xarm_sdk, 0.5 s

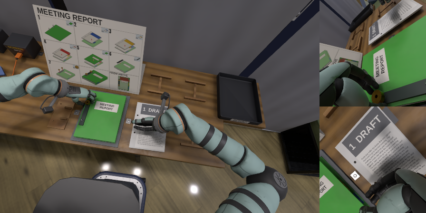R 395 -90 110, 1 94 -34, 0 -34 -94, 15, tips 13 26 104, 18 53 105, 3 53 105. L 474 137 47, 0 0 -100, -46 89 -1, 27, tips 13 -20 104, 18 -59 106, 3 -59 106. Base. Camera 212 -136 679, 43 -5 -90, 12 -99 12
right.set_servo_cartesian([395.4, -90.2, 110.1, -109.8, 0.0, -0.6])
right.set_gripper_position(158)
right.move_thumb(12.9, 25.7, 104.1)
right.move_index(17.8, 53.3, 105.3)
right.move_middle(3.3, 53.3, 105.4)
left.set_servo_cartesian([474.4, 137.3, 47.4, -179.7, 0.1, -152.9])
left.set_gripper_position(281)
left.move_thumb(12.9, -19.8, 104.3)
left.move_index(18.0, -58.8, 105.6)
left.move_middle(3.2, -59.2, 105.7)
base.move(0.0, 0.0, 0.0)

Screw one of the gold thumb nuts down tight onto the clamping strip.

right.set_servo_cartesian([395.7, -90.2, 109.9, -109.8, 0.0, -0.6])
right.set_gripper_position(160)
right.move_thumb(13.0, 25.0, 104.1)
right.move_index(18.5, 53.2, 105.2)
right.move_middle(3.2, 53.3, 105.5)
left.set_servo_cartesian([474.9, 136.1, 46.0, -180.0, 0.0, -153.5])
left.set_gripper_position(167)
left.move_thumb(12.9, -24.8, 104.3)
left.move_index(18.0, -52.9, 104.6)
left.move_middle(3.2, -53.2, 104.7)
